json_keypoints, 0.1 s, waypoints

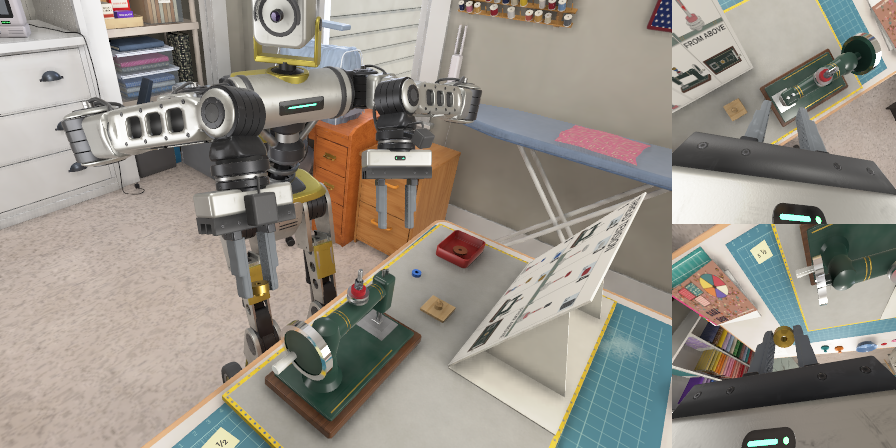R 585 -332 1158, 44 -9 -89, -12 98 -16, 27. L 519 -46 1125, 43 -22 -88, -45 -90 0, 36. Base. Camera 967 -491 1519, -68 49 -55, 55 83 6
{"right": {"points": [531.8, -321.4, 1265.6, 587.7, -355.0, 1162.2, 581.9, -309.4, 1154.7]}, "left": {"points": [467.7, -19.6, 1230.4, 506.7, -70.7, 1125.3, 531.7, -20.4, 1125.1]}, "base": [0.0, 0.0, 0.000]}

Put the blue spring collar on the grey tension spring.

{"right": {"points": [531.8, -321.7, 1265.9, 586.8, -351.1, 1161.7, 582.1, -314.1, 1155.6]}, "left": {"points": [415.0, 75.8, 1201.3, 460.0, 30.8, 1095.2, 477.5, 88.4, 1095.2]}, "base": [0.8, -0.6, -0.001]}
